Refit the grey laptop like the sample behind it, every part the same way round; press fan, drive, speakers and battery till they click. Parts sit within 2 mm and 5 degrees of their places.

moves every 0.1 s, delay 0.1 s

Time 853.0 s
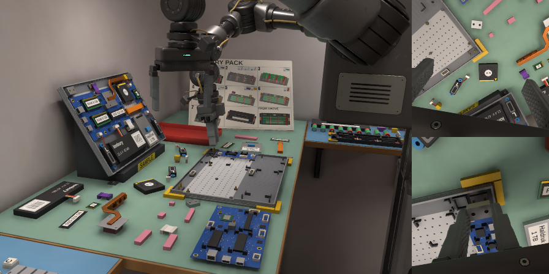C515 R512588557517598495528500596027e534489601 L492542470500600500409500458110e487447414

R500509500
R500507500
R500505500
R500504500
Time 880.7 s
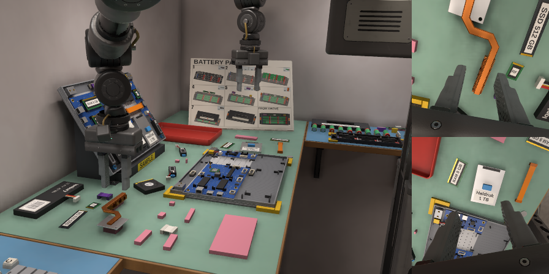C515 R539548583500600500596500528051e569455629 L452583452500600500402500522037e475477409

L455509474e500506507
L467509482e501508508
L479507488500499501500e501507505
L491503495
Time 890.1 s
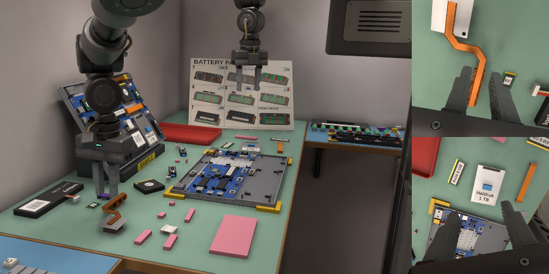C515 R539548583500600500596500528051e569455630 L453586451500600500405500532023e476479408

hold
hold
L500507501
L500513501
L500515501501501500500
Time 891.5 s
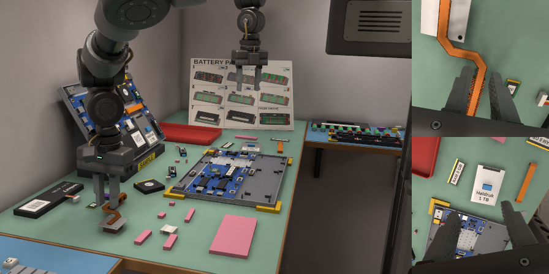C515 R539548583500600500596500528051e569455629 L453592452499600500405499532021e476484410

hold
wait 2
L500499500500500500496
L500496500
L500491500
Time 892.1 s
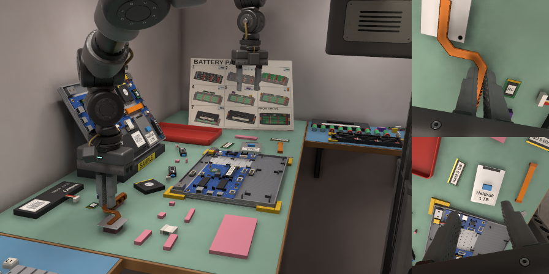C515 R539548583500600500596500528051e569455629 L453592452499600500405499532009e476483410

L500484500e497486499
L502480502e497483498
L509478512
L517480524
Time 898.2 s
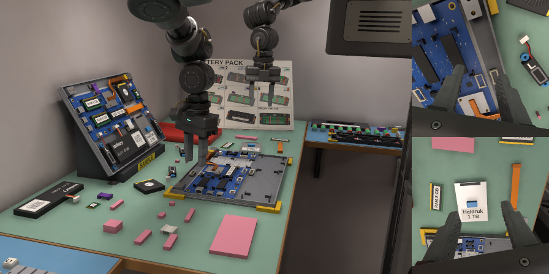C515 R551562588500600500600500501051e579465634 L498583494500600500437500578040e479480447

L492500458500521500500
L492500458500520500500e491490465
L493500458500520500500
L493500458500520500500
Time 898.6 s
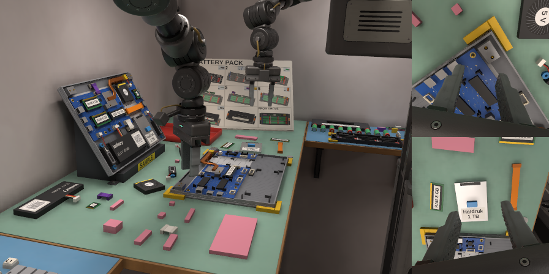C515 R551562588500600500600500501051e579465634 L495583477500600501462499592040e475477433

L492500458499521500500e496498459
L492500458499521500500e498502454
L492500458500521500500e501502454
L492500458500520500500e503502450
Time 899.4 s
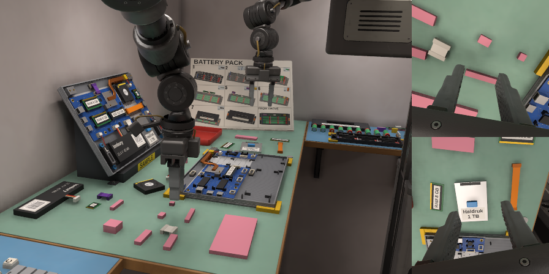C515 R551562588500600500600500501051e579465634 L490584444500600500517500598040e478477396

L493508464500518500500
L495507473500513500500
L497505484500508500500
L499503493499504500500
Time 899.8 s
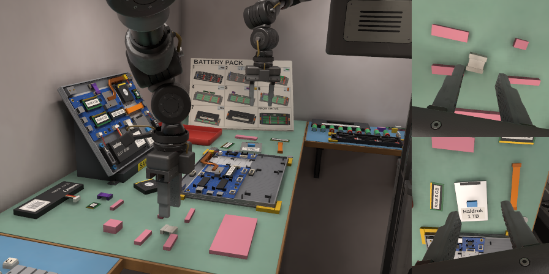C515 R551562588500600500600500501051e579465634 L488586433500600501536500593040e482479384

L499501498
hold
hold
hold
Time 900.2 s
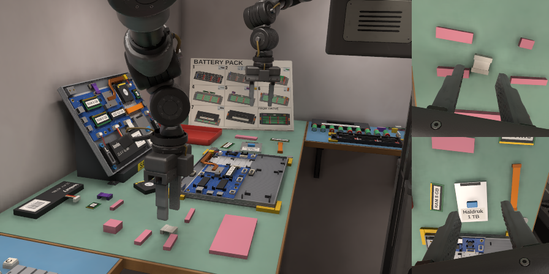C515 R551562588500600500600500501051e579465634 L488587432500600500537500593040e482479384

hold
L501509501
L501518501501500500500
L500522501
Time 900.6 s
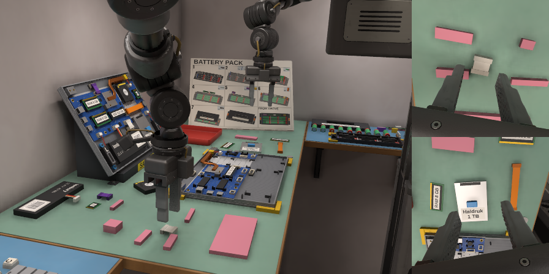C515 R551562588500600500600500501051e579465634 L488590433500600500537500593040e482481385

L500518500
L500512500
L500506500
L500503500
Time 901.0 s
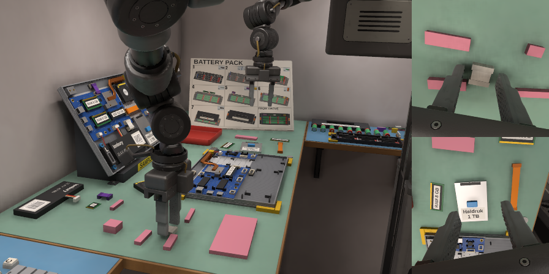C515 R551562588500600500600500501051e579465634 L488595433500600501537499593040e483485386

hold
hold
L500499500500500500482
hold
hold
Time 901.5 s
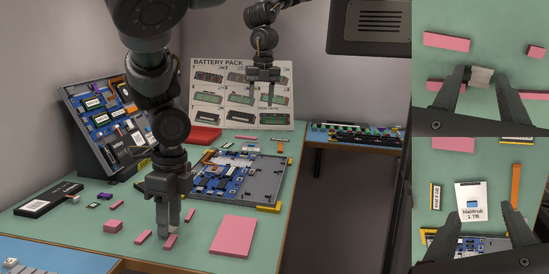C515 R551562588500600500600500501051e579465634 L488596433500600501537499593036e483485386

hold
hold
L500495500
L500489500500500500494
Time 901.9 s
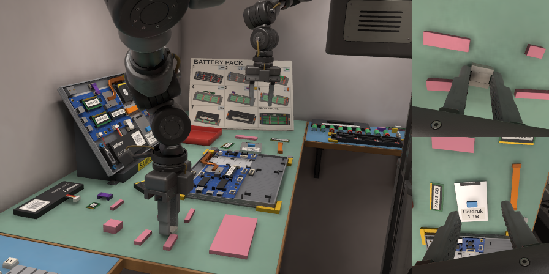C515 R551562588500600500600500501051e579465634 L488595433500600501537500593026e483485386

L500480500
L502475502
L508474512
L516478524e489488524
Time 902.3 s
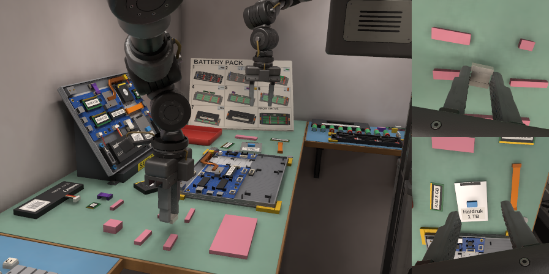C515 R551562588500600500600500501051e579465634 L489586434500600501537499593025e482480385

L523487538499499500500
L528495547499498500500
L532500551500498499500
L533500551500498499500
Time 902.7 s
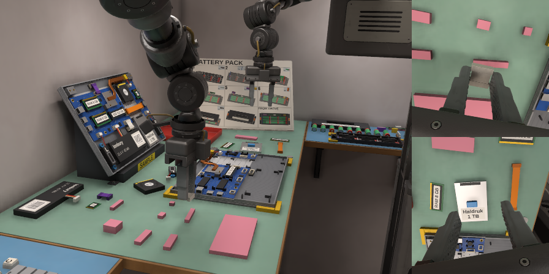C515 R551562588500600500600500501051e579465634 L499583451500600500535500594025e477481404

L532500551500498500500
L532500551500498500500e501509568
L532500551500498500500e506508568
L532499551500498500500e511507566
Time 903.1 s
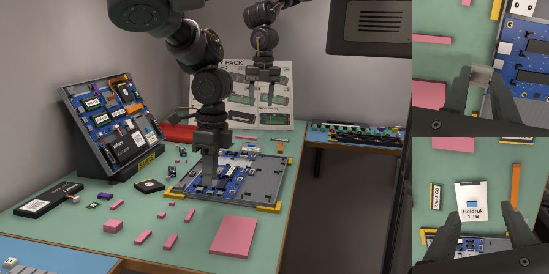C515 R551562588500600500600500501051e579465634 L511583471500600500533500595025e476485430

L532500551500498500500e515508563
L532500551500498500500
L532500550500498500500
L532500551501498500500
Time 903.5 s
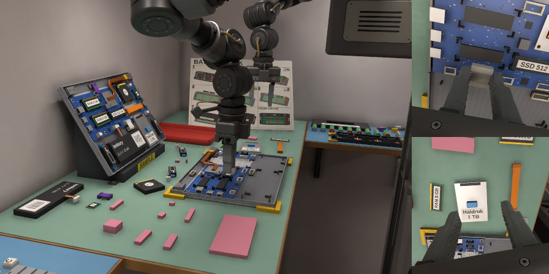C515 R551562588500600500600500501051e579465634 L523583492500600500530500595025e483488455

L529505547500498500500
L527509543500498500500
L519509531
L513506520501499500500
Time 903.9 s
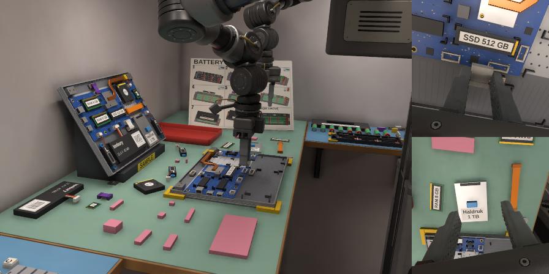C515 R551562588500600500600500501051e579465634 L533586509500600499528501596025e493492471

L506503509
hold
hold
hold
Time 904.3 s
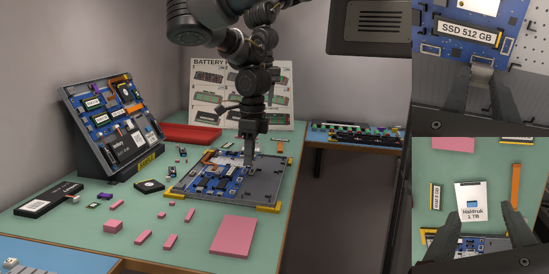C515 R551562588500600500600500501051e579465634 L535586511500600500527500596025e495493473

hold
L500505500
L500511500
L500512500500501501500
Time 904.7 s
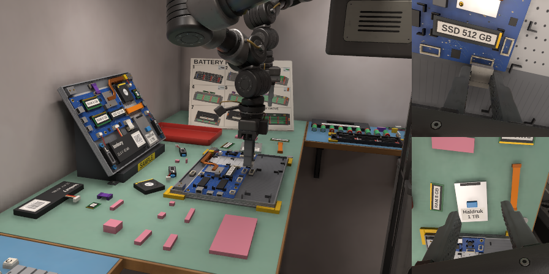C515 R551562588500600500600500501051e579465634 L535588511500600500527500596025e495495473

L500509500
L500506500
L500505500
L500504500
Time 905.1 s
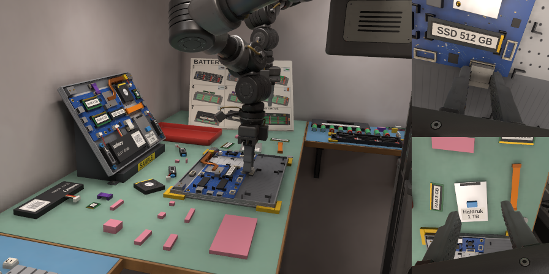C515 R551562588500600500600500501051e579465634 L535591512499600500528500596025e496496473

L500505499
hold
hold
hold
L500504499500500500510
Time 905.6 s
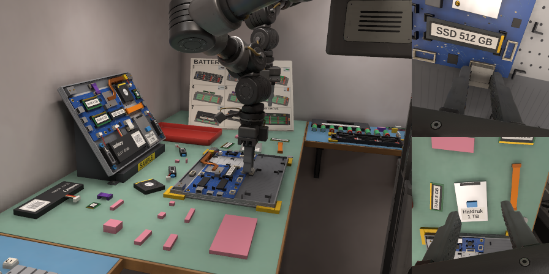C515 R551562588500600500600500501051e579465634 L535592512499600500528500596025e496497473

L500504499500500500505
hold
hold
L500496499
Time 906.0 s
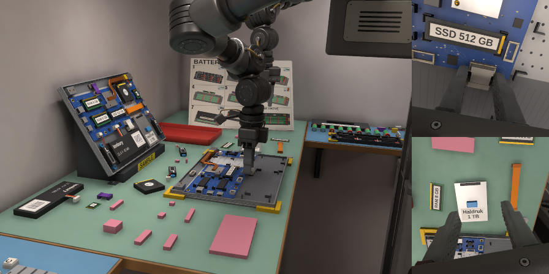C515 R551562588500600500600500501051e579465634 L535593512500600500528500596031e496497473

L500489499
L499487500
hold
L500498500
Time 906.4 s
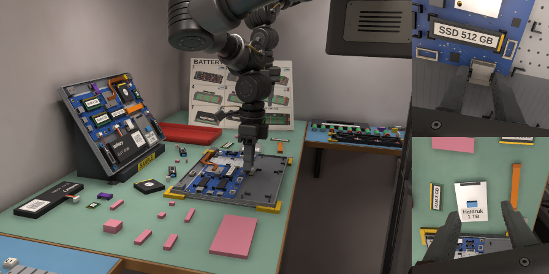C515 R551562588500600500600500501051e579465634 L535589511499600500528500596030e495495473

hold
L500500500500500500480
L500500500
hold
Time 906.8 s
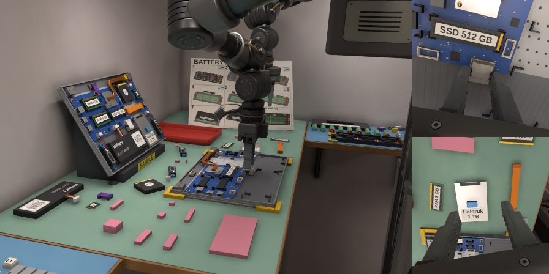C515 R551562588500600500600500501051e579465634 L535589511500600500528500596012e495495473

hold
L500501500
L500504500
L500506500e502501501
L500507500
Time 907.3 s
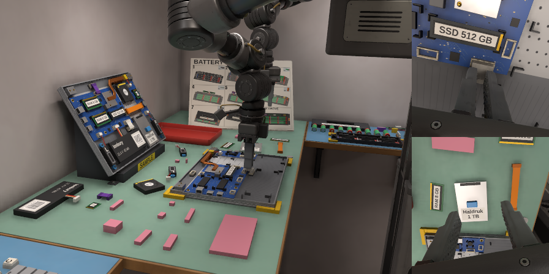C515 R551562588500600500600500501051e579465634 L535590511500600500528500596010e496496473

L500507500
L500509499
L500509499
L500509499
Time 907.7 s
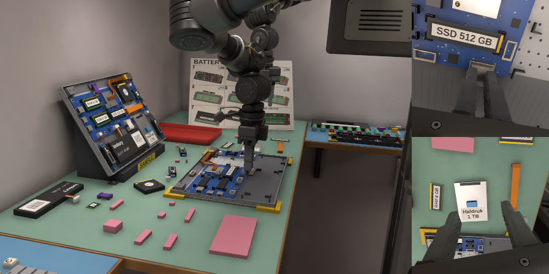C515 R551562588500600500600500501051e579465634 L535591512500600500528500596010e496496473

hold
hold
L500503499
L500497499
L500489499
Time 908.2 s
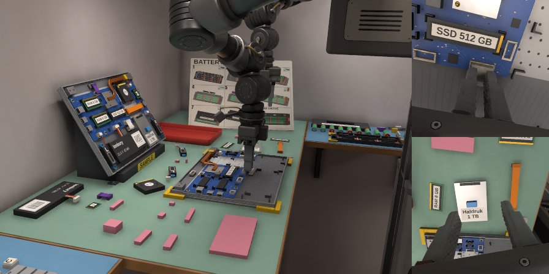C515 R551562588500600500600500501051e579465634 L535591512500600500528500596010e496496473

L498481498
L487480494500503500500
L473484490500507500540
L457491485500511500540
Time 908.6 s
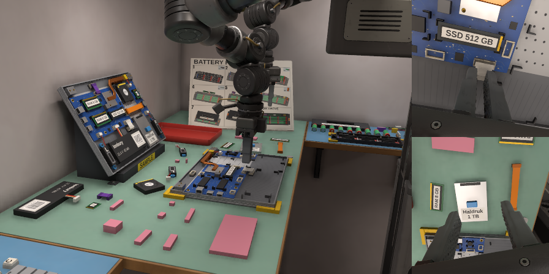C515 R551562588500600500600500501051e579465634 L530584510499600500532500595010e492490470

L448497481500514500540
L443500479500515500540
L443500479500516500540
L443500479500515500527e482483467
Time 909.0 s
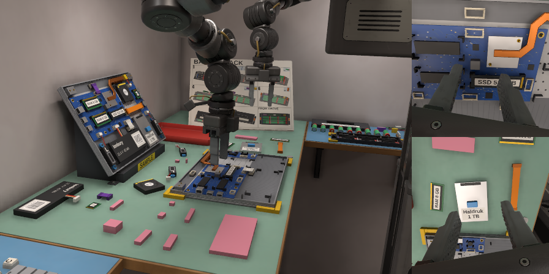C515 R551562588500600500600500501051e579465634 L509583501500600500550500587059e482484456

L442499480500516500500
L443500480500515500500
L443501479500515500500
L446505480500514500500
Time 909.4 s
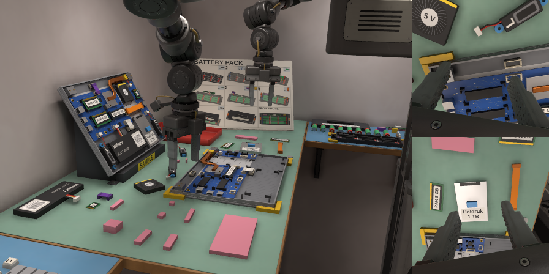C515 R551562588500600500600500501051e579465634 L487583493500600500567500575072e477478444

L451508482500513500500
L465509487500510500500
L477507492500507501500
L490504497
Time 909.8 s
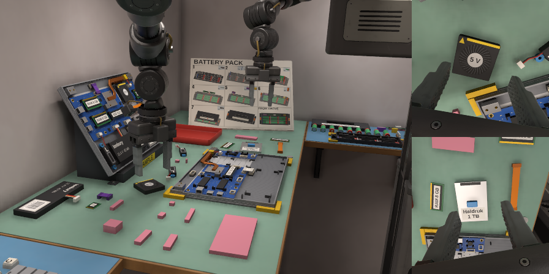C515 R551562588500600500600500501051e579465634 L471586487500600500577500564072e476478440

L497501499
L500500500500500500500
hold
hold
L501509500
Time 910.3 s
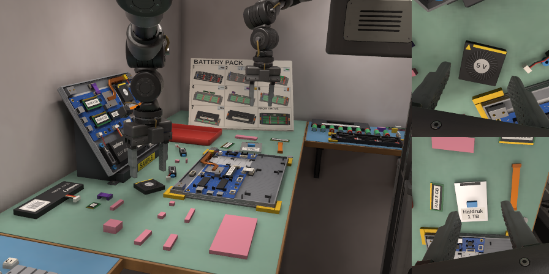C515 R551562588500600500600500501051e579465634 L470587487500600500577500563072e476478440

L501518501
L501521501
L500517500
L500511499e503513498
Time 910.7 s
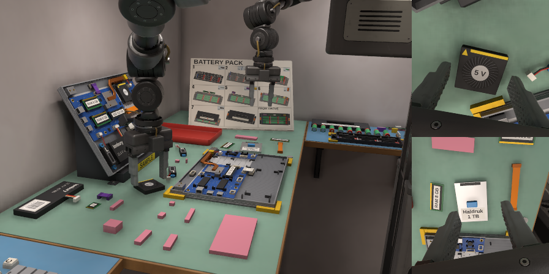C515 R551562588500600500600500501051e579465634 L471594487500600500577500563072e478484442

L500506500e502511497
L500503500
hold
hold
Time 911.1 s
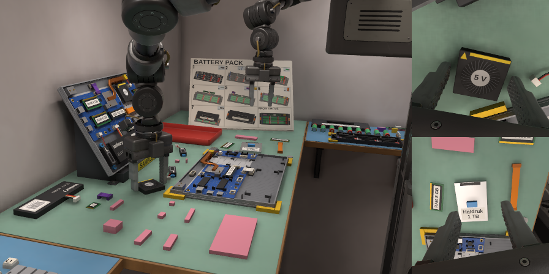C515 R551562588500600500600500501051e579465634 L471595487500600500577500563072e478486441

L500500500500500500478
hold
hold
hold
hold
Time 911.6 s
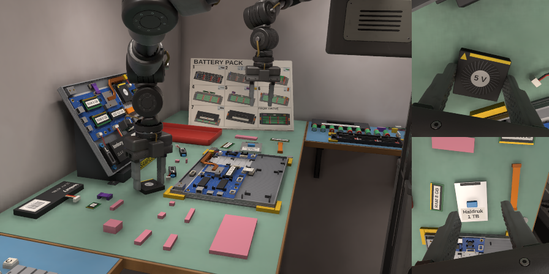C515 R551562588500600500600500501051e579465634 L471596487500600500577500563057e478486441

hold
L500499500
L500495500500500500490
L500489499
L500480499
L502474501
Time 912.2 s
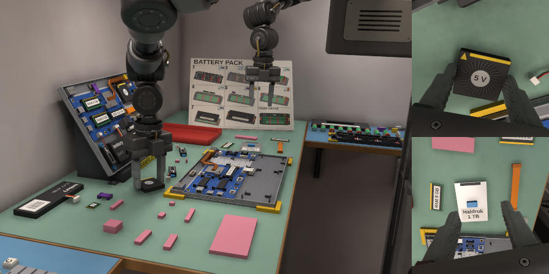C515 R551562588500600500600500501051e579465634 L471593487500600500577500563057e478484440

L511473510500497500500
L521478521500493499500
L532487532500489499500
L538495539500486500500
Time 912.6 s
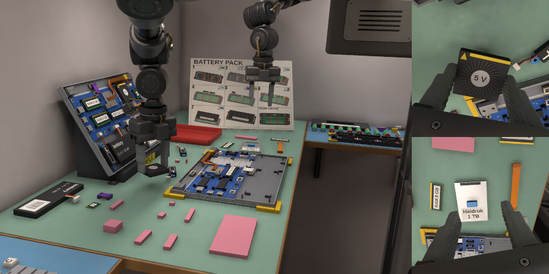C515 R551562588500600500600500501051e579465634 L476583492500600500573500568057e477480443

L542499542500485500500
L543500542500484500500
L542500542500484500500
L543500542500484500500
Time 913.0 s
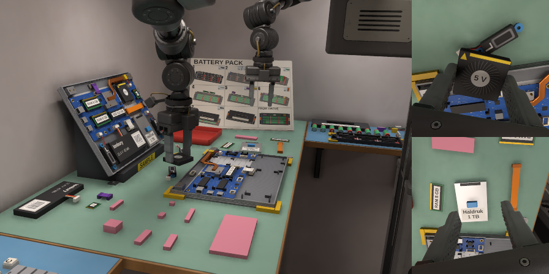C515 R551562588500600500600500501051e579465634 L492583509500600500557500582057e484484459

L542500542500485500500
L543501541500485500500e529507544
L540504539500486500500e531508541
L536508535500487500500
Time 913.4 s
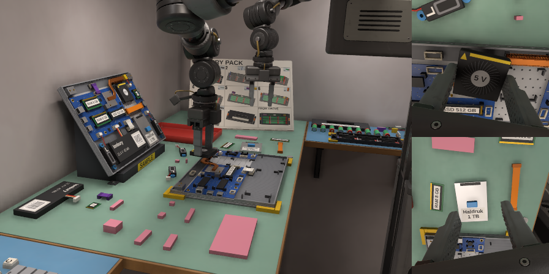C515 R551562588500600500600500501051e579465634 L508583526500600500539500592057e495488476

L527509526500490500500
L517506517501494501500
L507503508501497501500
hold
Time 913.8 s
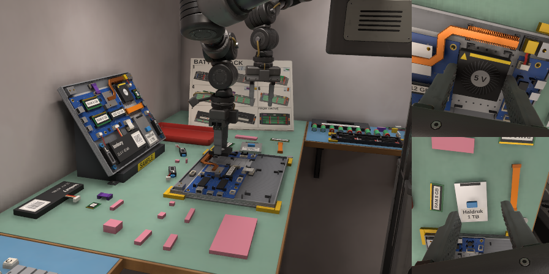C515 R551562588500600500600500501051e579465634 L518586536500600500528500596057e502491483

hold
hold
hold
L501507500499500499500
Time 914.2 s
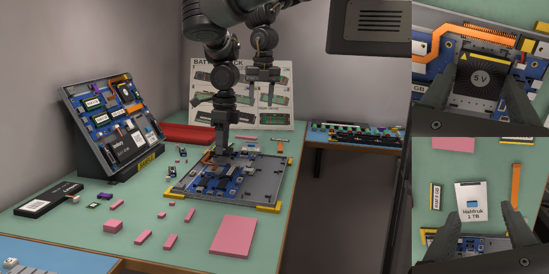C515 R551562588500600500600500501051e579465634 L518586536499600500527500596057e502491483

L501514500
L501515500
L500510500
L500507500
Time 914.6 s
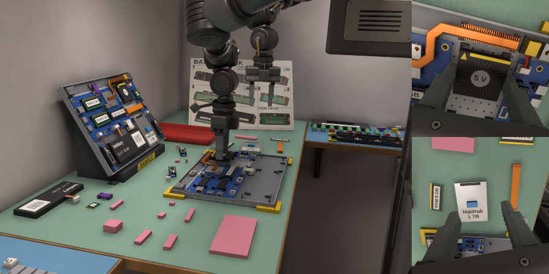C515 R551562588500600500600500501051e579465634 L518591536500600499527500596057e505494484

L500505499
L500503499
L500502499
hold
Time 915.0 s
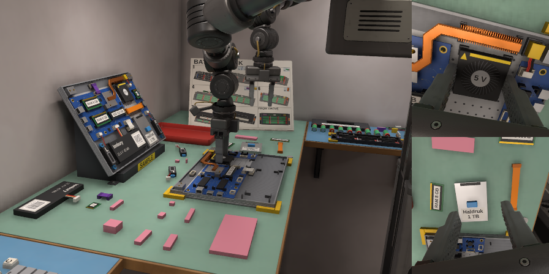C515 R551562588500600500600500501051e579465634 L518593536500600500527500596057e505495484

hold
L500501500500500500510
L500501500500500500506
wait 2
L500496500
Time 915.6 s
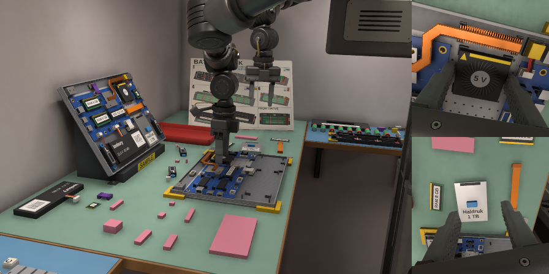C515 R551562588500600500600500501051e579465634 L518593536500600500527500596063e505496484

L500490499
L500488499
hold
hold
